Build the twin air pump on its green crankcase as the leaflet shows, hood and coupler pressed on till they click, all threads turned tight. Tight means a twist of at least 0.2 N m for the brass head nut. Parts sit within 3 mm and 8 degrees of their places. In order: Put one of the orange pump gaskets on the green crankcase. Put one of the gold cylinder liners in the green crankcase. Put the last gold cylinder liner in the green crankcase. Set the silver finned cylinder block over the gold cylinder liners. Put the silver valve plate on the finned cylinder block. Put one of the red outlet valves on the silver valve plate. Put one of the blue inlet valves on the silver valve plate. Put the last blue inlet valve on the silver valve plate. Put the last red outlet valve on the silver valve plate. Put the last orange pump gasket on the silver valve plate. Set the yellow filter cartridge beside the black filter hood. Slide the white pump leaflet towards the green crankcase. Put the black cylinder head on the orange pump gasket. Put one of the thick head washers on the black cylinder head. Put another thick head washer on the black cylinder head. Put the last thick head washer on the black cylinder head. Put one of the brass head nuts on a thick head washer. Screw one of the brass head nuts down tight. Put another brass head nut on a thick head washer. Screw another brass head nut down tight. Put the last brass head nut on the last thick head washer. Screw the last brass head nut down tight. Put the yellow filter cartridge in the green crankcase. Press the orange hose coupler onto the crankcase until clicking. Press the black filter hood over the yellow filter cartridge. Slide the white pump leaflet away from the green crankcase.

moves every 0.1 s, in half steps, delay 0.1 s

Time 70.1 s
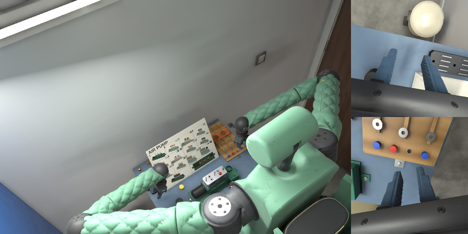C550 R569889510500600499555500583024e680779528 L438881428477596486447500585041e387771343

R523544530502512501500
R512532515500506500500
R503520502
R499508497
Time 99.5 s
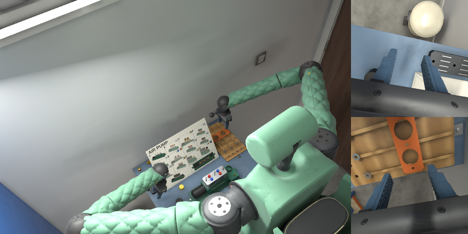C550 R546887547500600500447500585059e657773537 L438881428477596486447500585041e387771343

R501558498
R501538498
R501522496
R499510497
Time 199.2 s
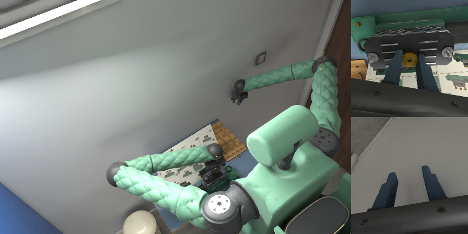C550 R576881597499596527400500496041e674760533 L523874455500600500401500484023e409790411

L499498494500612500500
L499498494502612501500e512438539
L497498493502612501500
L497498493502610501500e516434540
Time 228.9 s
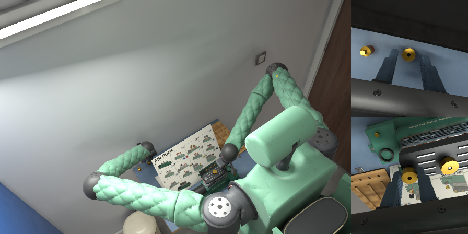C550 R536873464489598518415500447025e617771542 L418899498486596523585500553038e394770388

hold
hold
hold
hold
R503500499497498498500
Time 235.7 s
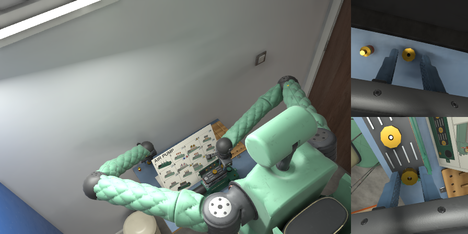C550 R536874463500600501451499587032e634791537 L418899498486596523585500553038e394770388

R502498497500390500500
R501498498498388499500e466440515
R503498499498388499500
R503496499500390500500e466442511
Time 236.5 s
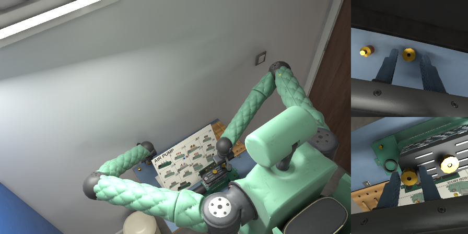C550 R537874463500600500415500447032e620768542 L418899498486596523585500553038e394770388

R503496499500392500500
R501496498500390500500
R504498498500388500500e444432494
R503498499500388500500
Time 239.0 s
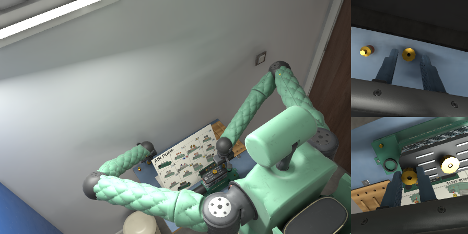C550 R537874463500600500407500463024e622771542 L418899498486596523585500553038e394770388

R501498498500610500500
R501498498500608500500
R501498498500608500500e532552488
R503498499500608500500
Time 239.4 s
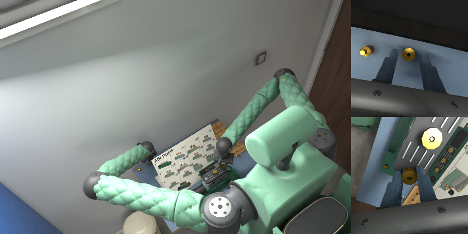C550 R537874463500600500408500539024e629783540 L419899498486596523585500553038e394770388

R501498498500608500500e527550485
R501498498500610500500
R501498498500610500500e526546483
R501498498500608500500
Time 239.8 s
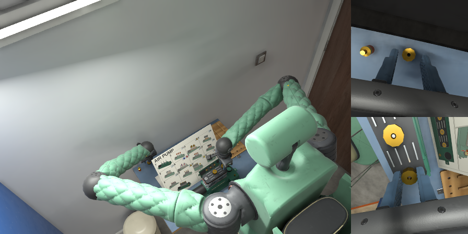C550 R537874463500600500464500593024e635794536 L418899498486596523585500553038e394770388

R503498499500606500500
R501498498500608500500e523548480
R503498499500608500500
R501498498500606500500
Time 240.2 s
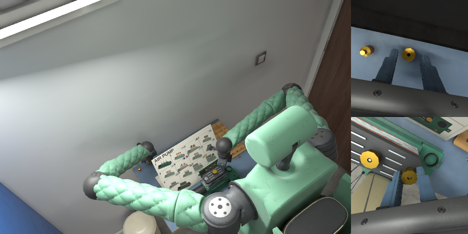C550 R537874463500600500540500591024e640804532 L418899498486596523585500553038e394770388

R501498498500608500500e518546476
R501498498500610500500
R501498498500608500500
R501498498500608500500e515546471
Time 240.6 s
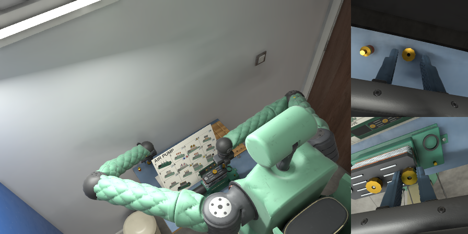C550 R537874463500600500593500537024e645814526 L419899498486596523585500553038e394770388

R503498499500600500500
R503498499500564500500
R503498499500526500510
R501498498500504500508
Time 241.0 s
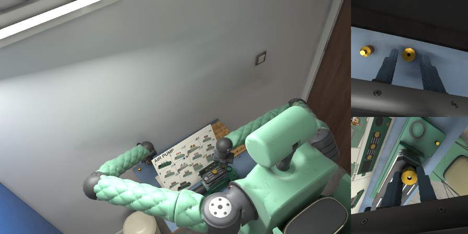C550 R537874463500600500596500472024e648823521 L418899498486596523585500553038e394770388

hold
hold
R504498498
hold
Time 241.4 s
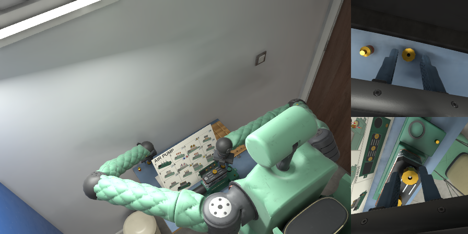C550 R536874463500600500595500470032e648823521 L419899498486596523585500553038e394770388

hold
hold
R503498499500456500500
R503498499500410500500e482454531
R501498498502388501500
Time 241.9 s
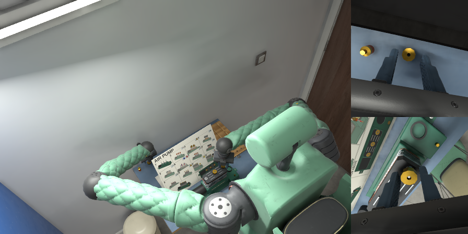C550 R537874463500600500599500490032e648822521 L419899498486596523585500553038e394770388

R501498498500388500500e477444535
R501498498500390500500
R503496499500390500500
R504496498500388500500e477446528
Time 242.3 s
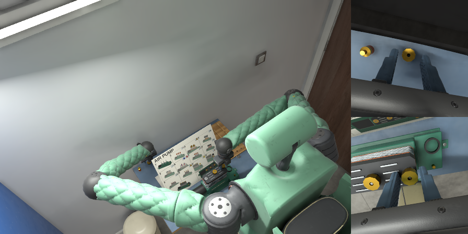C550 R536874463500600500576500565032e643811528 L418899498486596523585500553038e394770388

R501496498500390500500
R501496498500388500500e475446527
R503498499500388500500
R503498499500390500500e476446522
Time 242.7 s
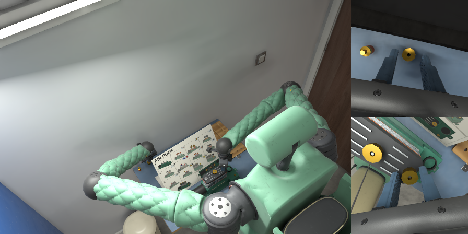C550 R537874463500600501495499600032e637798535 L418899498486596523585500553038e394770388

R501498498500390500500
R501496498500388500500e469442520
R503498499498390499500
R503496499498392499500
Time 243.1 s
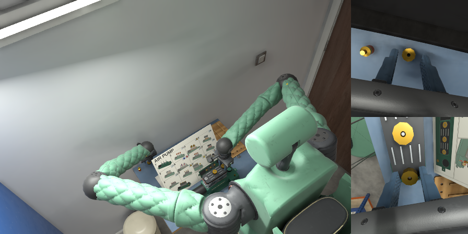C550 R537874463500600501431499573032e633789538 L418899498486596523585500553038e394770388

R501498498500390500500e468444515
R502498497500388500500
R503498499500388500500e462436513
R503498499500388500500
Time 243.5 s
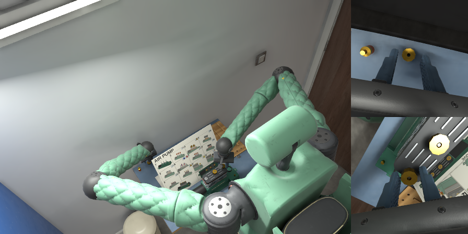C550 R537874463500600500400500491032e624775541 L418899498486596523585500553038e394770388

R503496499500388500500
R504496498500388500500
R502496497500392500500e456438504
R503498499500390500500
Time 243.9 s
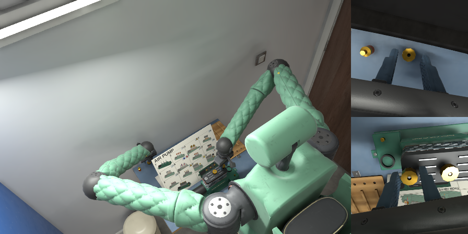C550 R537874463500600500431500428032e618766542 L418899498486596523585500553038e394770388

R503498499500390500500
R503498499501392498500e446432495 Le507508514
R504498498501388498500
R503498499500390500500
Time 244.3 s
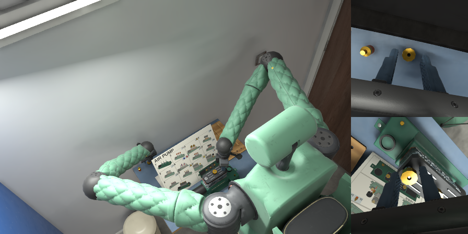C550 R536874463500600500504500400032e608752542 L418899498486596523585500553038e394770388

R504498498500396500500
R503496499500434500500
R504498498500476500500
hold
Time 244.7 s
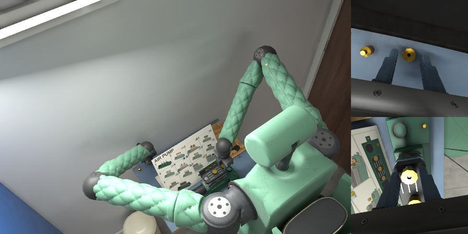C550 R536874463500600500559500419032e598741540 L418899498486596523585500553038e394770388

R504498501500500500468
Re492492497
hold
R502498497
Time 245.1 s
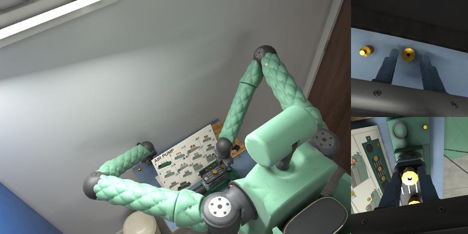C550 R537874464500600500560500420023e597740540 L419899498486596523585500553038e394770388

hold
hold
R502498497500546500500
R502498497500590500500
R502498497500612500500
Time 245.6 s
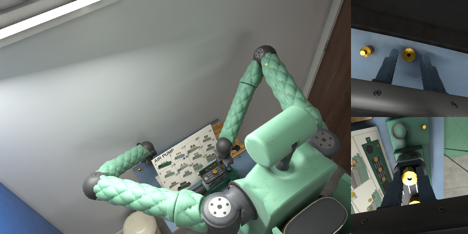C550 R537874464500600500551500414023e599742541 L418899498486596523585500553038e394770388

R501498498500610500500e550564507
R501498498500612500500
R501498498500610500500
R501498498500612500500e550564500
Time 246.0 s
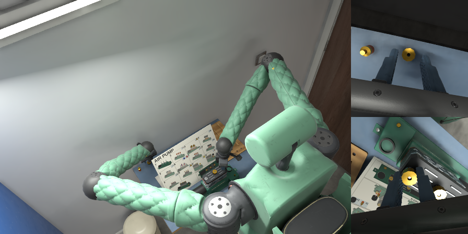C550 R537874463500600500473500404023e610756543 L419899498486596523585500553038e394770388

R501498498500612500500
R501498498500612500500
R501498498500610500500e539560492
R501498498500612500500
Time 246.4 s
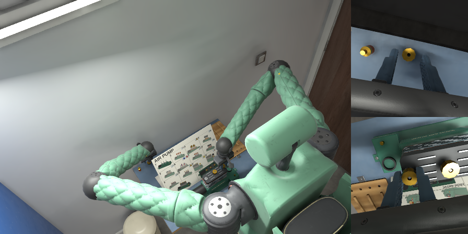C550 R537874463500600500412500453023e621770542 L418899498486596523585500553038e394770388

R503498499500612500500e536552490
R503498499500610500500
R503498499500610500500
R503498499500612500500e532554485
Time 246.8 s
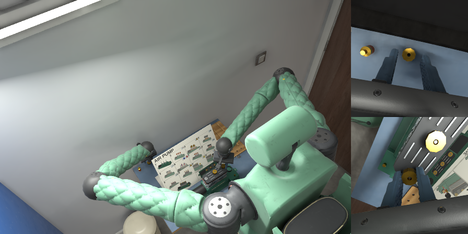C550 R537874463500600500405500531023e628781540 L418899498486596523585500553038e394770388

R503498499500610500500
R503498499500610500500
R503498499500610500500e524548482
R503498499500612500500
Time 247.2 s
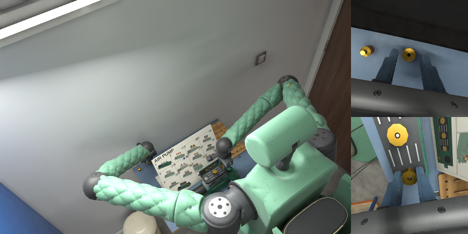C550 R536874463500600500466500594023e636796536 L418899498486596523585500553038e394770388

R504498498500610500500
R504498498500610500500e522548478
R504498498500610500500
R504498498500610500500
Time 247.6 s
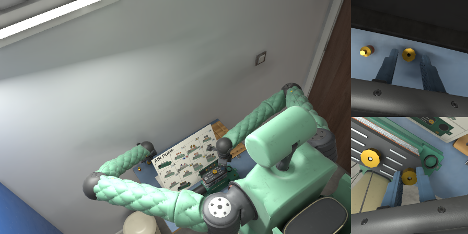C550 R536874463500600500536500593023e640804532 L418899498486596523585500553038e394770388

R504498498500610500500e517546475
R504498498500612500500
R504498498500610500500
R502498497500610500500e516548470
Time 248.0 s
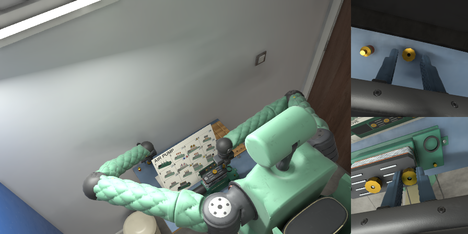C550 R536874464500600500592500540023e645814527 L418899498486596523585500553038e394770388

R502498497500602500500
R502498497500564500500
R502498497500526500510
R502498497500504500509
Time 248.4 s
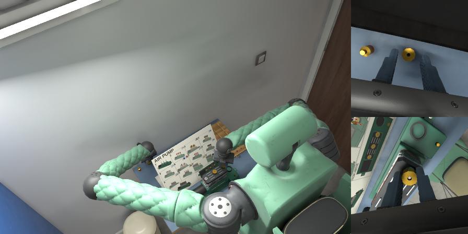C550 R537874464500600500596500474023e648823521 L419899498486596523585500553038e394770388

hold
hold
hold
hold
hold
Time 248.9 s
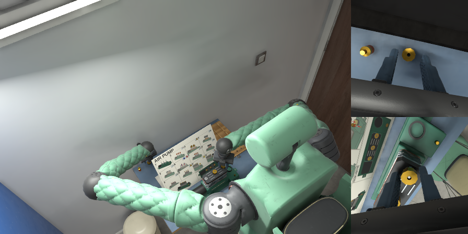C550 R537874463500600500596500472032e648823520 L418899498486596523585500553038e394770388

hold
R503498499500456500500
R501498498500410500500e482454531
R501496498500392500500
R501496498500390500500
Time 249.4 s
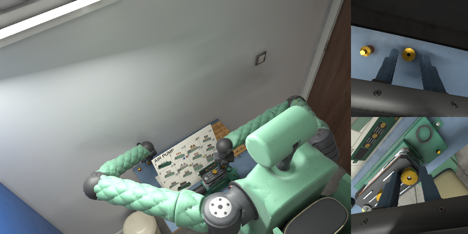C550 R537874463500600500599500513032e647819523 L419899498486596523585500553038e394770388

R503498499500390500500e479446532
R503498499500390500500
R503496499500392500500
R501496498500390500500e475446527
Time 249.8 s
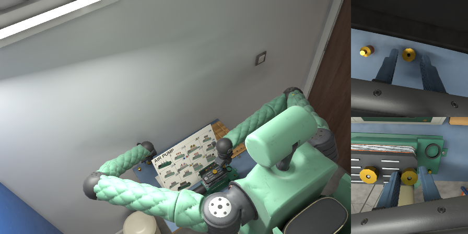C550 R537874463500600501552500586032e641806531 L418899498486596523585500553038e394770388

R501496498500388500500
R503498499500388500500
R504498498498390499500e474448521
R501496498500388500500
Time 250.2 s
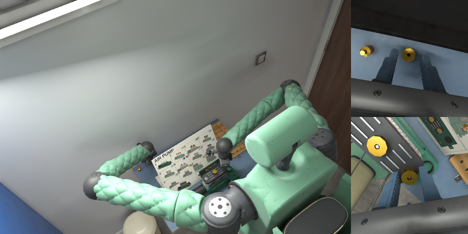C550 R537874463500600500473500596032e636795536 L418899498486596523585500553038e394770388

R501496498500390500500e469444520
R504498498500390500500
R503498499500388500500
R501498498500390500500e468444515
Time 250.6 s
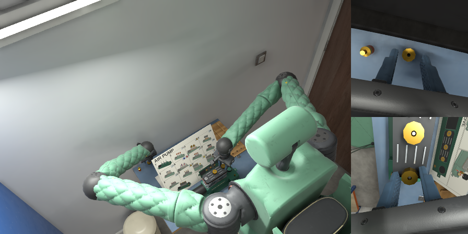C550 R537874463500600500417499556032e631787539 L418899498486596523585500553038e394770388

R503496499500390500500
R503496499500390500500e463438511
R504498498500388500500
R501498498500388500500
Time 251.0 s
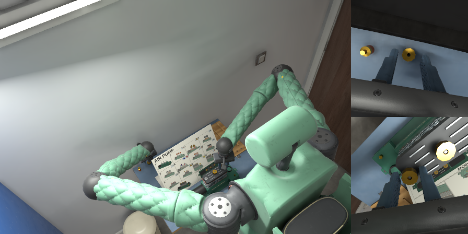C550 R536874463499600500402499479032e625775541 L418899498486596523585500553038e394770388

R503498499501388498500e455440506
R503498499501388498500
R504498498500390500500e451434501
R502496497500390500500
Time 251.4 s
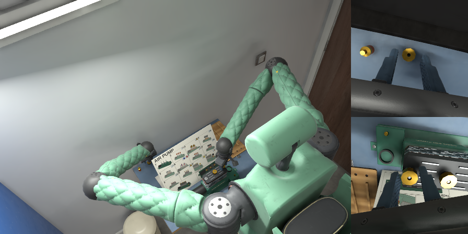C550 R537874463500600500448500415032e616763543 L418899498486596523585500553038e394770388

R503496499500388500500
R503498499500388500500
R503498499500388500500e438430488
R504498498501396498500
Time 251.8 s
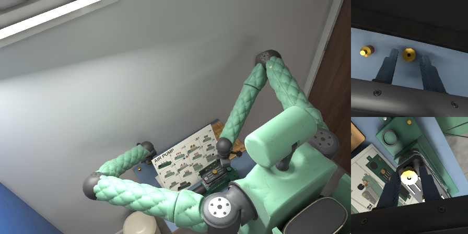C550 R537874463499600500526500403032e605749542 L418899498486596523585500553038e394770388

R503496499501436498500
R503498499500476500500
hold
R506498499500500500468
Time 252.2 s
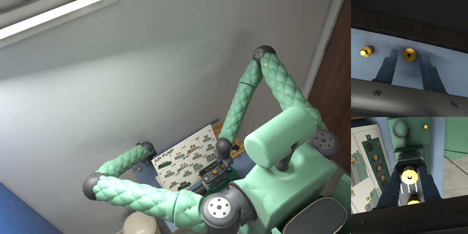C550 R536874463500600500561500421032e597740540 L418899498486596523585500553038e394770388

hold
hold
hold
hold
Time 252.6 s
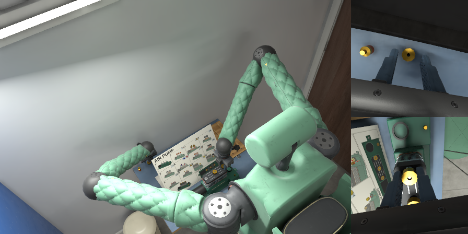C550 R537874463500600500561500421024e597740540 L418899498486596523585500553038e394770388

hold
R502498497500546500500
R502498497500590500500
R502498497499610502500e557566512
R504498498499612502500
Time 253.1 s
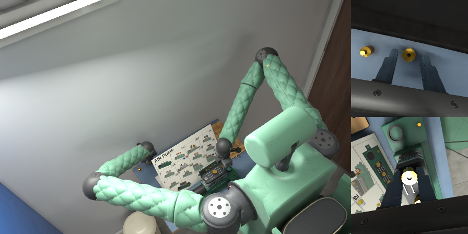C550 R537874463500600500534500406024e602746541 L418899498486596523585500553038e394770388

R502498497499614502500
R501498498500614500500
R501498498500612500500e548562501
R501498498499610502500
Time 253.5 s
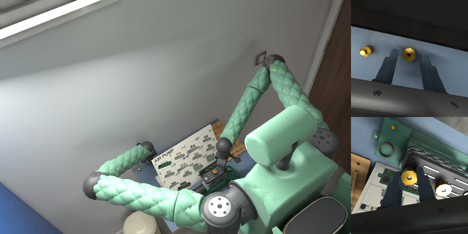C550 R537874463500600500455500411023e613760543 L418899498486596523585500553038e394770388

R501498498499610502500
R501498498499612502500e543558493
R501498498499610502500
R501498498500610500500
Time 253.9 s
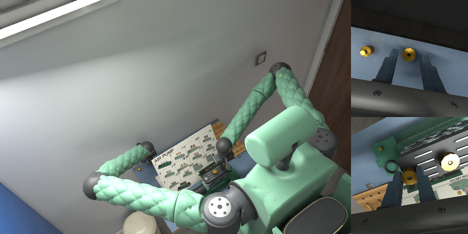C550 R537874463500600500404500471023e622772542 L418899498486596523585500553038e394770388

R501498498502610501500e537558488
R501498498502610501500
R501498498500612500500e532554485
R501498498500612500500
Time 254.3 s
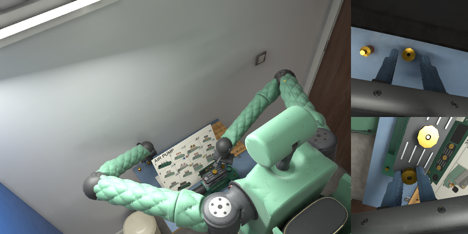C550 R537874463500600500412500548023e630785539 L418899498486596523585500553038e394770388

R501498498500612500500e527548485
R501498498500612500500
R501498498500610500500
R501498498502608501500e525548481
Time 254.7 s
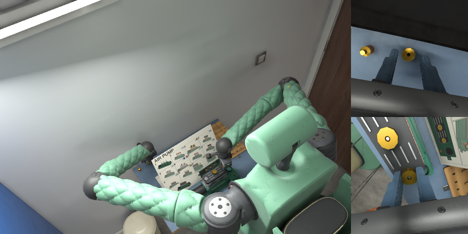C550 R537874463500600500476500597023e636796536 L418899498486596523585500553038e394770388

R501498498502610501500
R501498498500610500500e522546478
R501498498500610500500
R501498498502612501500
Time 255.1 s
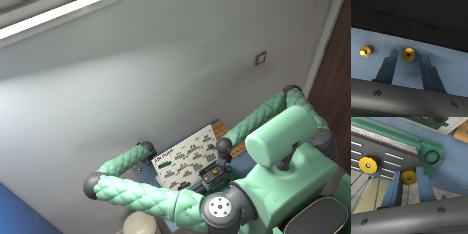C550 R537874463500600500561500579023e643809529 L419899498486596523585500553038e394770388

R501498498502610501500e518548473
R501498498500612500500
R501498498500612500500
R503498499500604500500e515544471
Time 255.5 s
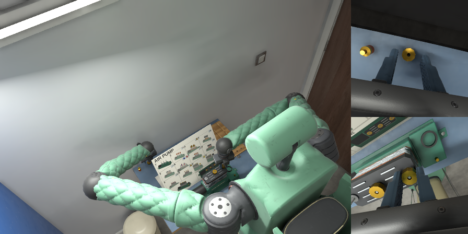C550 R537874463500600500598500521023e646817525 L418899498486596523585500553038e394770388

R503498499500568500500
R503498499500524500510
R501498498500504500509
hold
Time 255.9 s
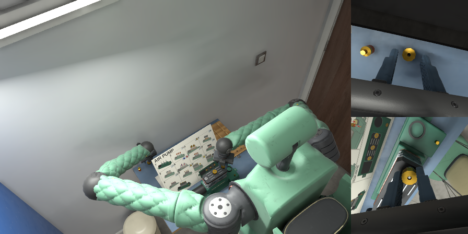C550 R537874463500600500596500471029e648823521 L418899498486596523585500553038e394770388

hold
R504498498
hold
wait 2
R503498499500454500500
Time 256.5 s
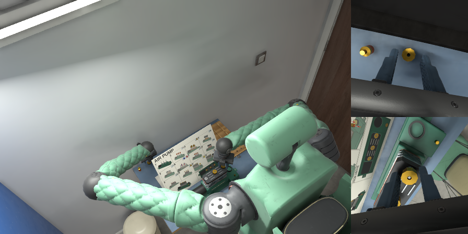C550 R537874463500600500596500471032e648823521 L419899498486596523585500553038e394770388

R503498499500410500500
R501498498500392500500e478444536
R501498498500388500500
R501496498500388500500
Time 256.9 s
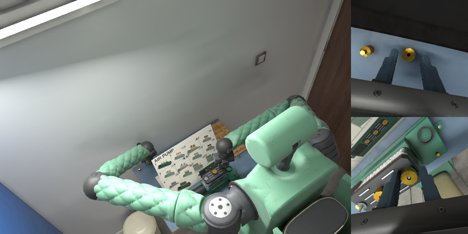C550 R537874463500600500598500522032e646817525 L419899498486596523585500553038e394770388

R503498499500388500500e478450529
R503496499499388502500
R503496499499388502500e477442528
R501496498500388500500
